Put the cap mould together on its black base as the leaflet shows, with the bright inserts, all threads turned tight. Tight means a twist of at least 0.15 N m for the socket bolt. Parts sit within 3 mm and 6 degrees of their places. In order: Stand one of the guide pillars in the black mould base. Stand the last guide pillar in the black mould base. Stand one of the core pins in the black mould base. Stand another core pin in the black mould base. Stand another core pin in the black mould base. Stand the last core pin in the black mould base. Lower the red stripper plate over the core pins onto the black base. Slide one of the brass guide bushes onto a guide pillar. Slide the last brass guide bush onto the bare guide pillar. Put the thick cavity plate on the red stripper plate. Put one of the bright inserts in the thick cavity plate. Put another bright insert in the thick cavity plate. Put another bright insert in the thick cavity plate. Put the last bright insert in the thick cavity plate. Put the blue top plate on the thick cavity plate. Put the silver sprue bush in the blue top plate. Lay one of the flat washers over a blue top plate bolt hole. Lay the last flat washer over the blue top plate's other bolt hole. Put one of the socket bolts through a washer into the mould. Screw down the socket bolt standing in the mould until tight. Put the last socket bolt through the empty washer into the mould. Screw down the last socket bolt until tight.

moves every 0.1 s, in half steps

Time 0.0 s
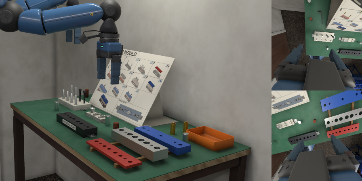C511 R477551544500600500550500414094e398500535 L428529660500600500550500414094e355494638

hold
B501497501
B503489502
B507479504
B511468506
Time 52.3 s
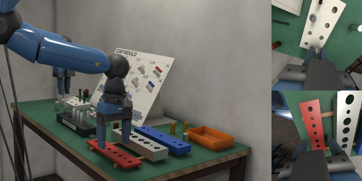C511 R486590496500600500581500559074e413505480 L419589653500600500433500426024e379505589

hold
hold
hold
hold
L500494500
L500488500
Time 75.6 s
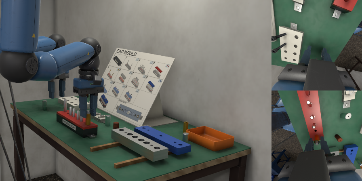C511 R461582543500600500581500559027e425529472 L418585617500600500425500433038e359529563

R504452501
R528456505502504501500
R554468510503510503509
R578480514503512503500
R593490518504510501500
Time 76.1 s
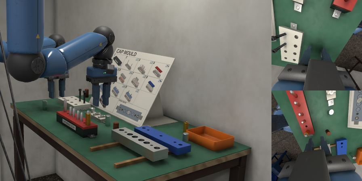C511 R474572546498600503585500553027e428529479 L418585617500600500425500433038e359529563

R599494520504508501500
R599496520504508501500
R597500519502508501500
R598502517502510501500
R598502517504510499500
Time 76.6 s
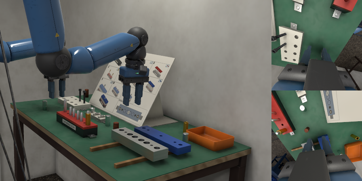C511 R501572551496600506589500546036e443528494 L418585617500600500425500433038e359529563

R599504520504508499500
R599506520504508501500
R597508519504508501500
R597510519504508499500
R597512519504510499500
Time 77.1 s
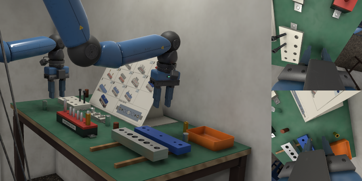C511 R528575556495599511592500539036e462521505 L418585617500600500425500433038e359529563

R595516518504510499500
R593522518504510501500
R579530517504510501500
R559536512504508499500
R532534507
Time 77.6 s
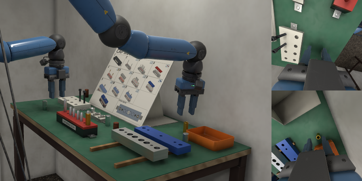C511 R549582560495599514595501531036e483507513 L418585617500600500425500433038e359529563

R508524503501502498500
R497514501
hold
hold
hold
